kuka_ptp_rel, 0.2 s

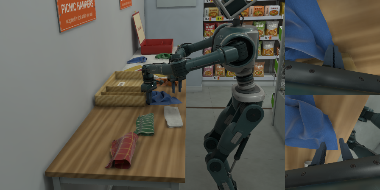R joints 68 21 -85 107 71 -93 144, 372 -23 67, -1 1 -100, -86 -51 0, 34. L joints 76 13 -93 64 80 -79 -156, 541 59 25, -1 0 -100, 47 88 0, 2. Torso joints 417. Base. Camera 318 1829 706, 14 -93 -34, -99 -13 -4

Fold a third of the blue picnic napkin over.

R: PTP_REL {A1 0.76, A2 -0.95, A3 -0.69, A4 -0.91, A5 0.52, A6 0.50, A7 2.15}
L: PTP_REL {A1 0.03, A2 -0.51, A3 0.12, A4 -1.17, A5 0.12, A6 -0.03, A7 -0.70}
L: GRIP(0.0)
